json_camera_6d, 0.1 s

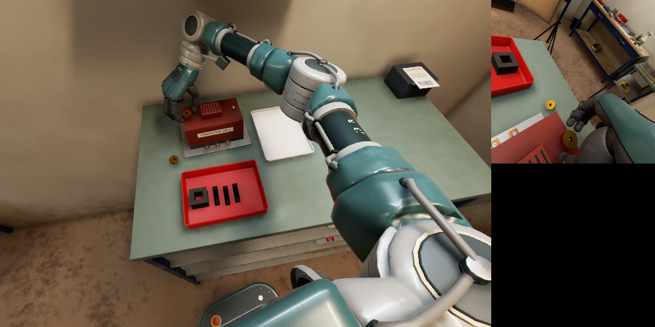R -174 -148 669, -1 54 84, -74 56 -37, 37, tips 15 20 124, 23 73 125, 6 73 125, -10 40 66, -21 39 59. Base. Head -24 57. Camera 604, 0 -54 -84
{"arm": {"position": [-0.174, -0.148, 0.669], "rotation": [0.672, 0.626, -0.396, -0.740, 0.564, -0.366], "gripper": 0.037, "thumb": [0.015, 0.020, 0.124], "index": [0.023, 0.073, 0.125], "middle": [0.006, 0.073, 0.125], "ring": [-0.010, 0.040, 0.066], "little": [-0.021, 0.039, 0.059]}, "base": [0.000, 0.000, 0.000], "head": [-0.422, 1.001]}

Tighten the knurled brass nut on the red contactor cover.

{"arm": {"position": [-0.174, -0.149, 0.668], "rotation": [0.759, 0.549, -0.349, -0.651, 0.639, -0.410], "gripper": 0.037, "thumb": [0.015, 0.020, 0.124], "index": [0.023, 0.073, 0.125], "middle": [0.006, 0.072, 0.125], "ring": [-0.010, 0.040, 0.066], "little": [-0.022, 0.039, 0.058]}, "base": [0.000, 0.000, 0.000], "head": [-0.421, 1.000]}
